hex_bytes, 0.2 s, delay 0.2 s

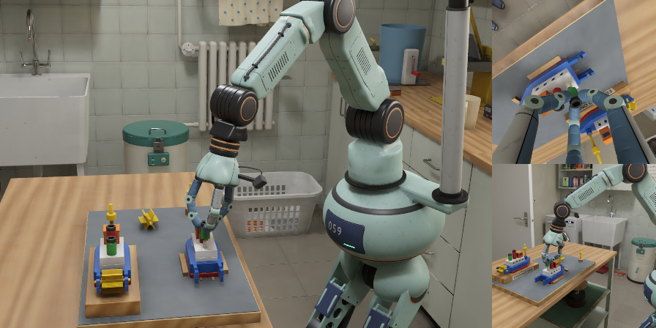R -65 539 1227, -20 97 -17, -73 -26 -63, 14, tips 0 -13 145, 13 8 146, -14 8 146. Base. Camera 676, 1 31 95, 100 -3 0

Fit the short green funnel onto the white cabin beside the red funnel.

7F77EF83581D80F806FFF800800800800800800800800800800800800
